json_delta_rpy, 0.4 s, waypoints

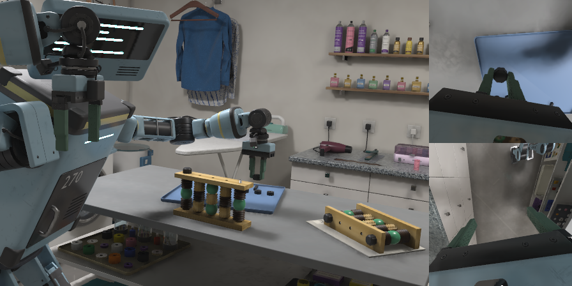R 308 -379 1193, 0 0 -100, 0 100 0, 110. L 538 504 960, 1 0 -100, -95 32 -1, 29. Base. Camera 754 -1200 1338, -21 96 -15, 97 22 4

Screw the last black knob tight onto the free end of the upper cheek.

{"right": {"position": {"x": -0.4, "y": 0.1, "z": 0.4}}, "left": {"position": {"x": -11.0, "y": -135.8, "z": 64.8}, "rotation": {"roll": -0.4, "pitch": 0.4, "yaw": 8.6}, "grip": 0.13}, "base": {"forward": 0.2, "left": -0.1, "turn_left": 0.0}}
